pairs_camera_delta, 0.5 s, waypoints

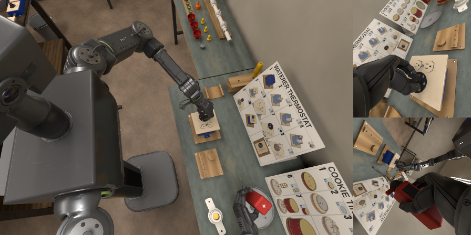R 250 261 594, 67 -56 49, -73 -61 31, 36, tips 20 12 104, 18 62 107, 3 59 107, -10 56 102, -24 83 88. L 142 -9 916, 6 40 91, -87 -43 25, 21, tips 12 -21 104, 19 -55 105, 5 -56 104, -8 -34 50, -16 -29 51. Base. Camera 953, -6 -40 -92

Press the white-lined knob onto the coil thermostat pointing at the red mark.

R: position x=+1 y=-1 z=+0 rotation rx=-0.8 ry=+0.1 rz=-0.3 grip=-15 thumb thumb_x=-3 thumb_y=+25 thumb_z=-6 index index_x=+0 index_y=-12 index_z=-2 middle middle_x=+0 middle_y=-9 middle_z=-3 ring ring_x=-1 ring_y=-4 ring_z=-1 little little_x=+0 little_y=+0 little_z=+0 | L: position x=-2 y=-3 z=-4 rotation rx=+0.1 ry=-0.4 rz=+0.1 grip=-15 thumb thumb_x=+3 thumb_y=-24 thumb_z=-9 index index_x=-1 index_y=+12 index_z=-4 middle middle_x=+0 middle_y=+12 middle_z=-4 ring ring_x=+0 ring_y=+0 ring_z=+0 little little_x=+1 little_y=+0 little_z=+0 | base forward=+0 left=+0 turn_left=+0.0
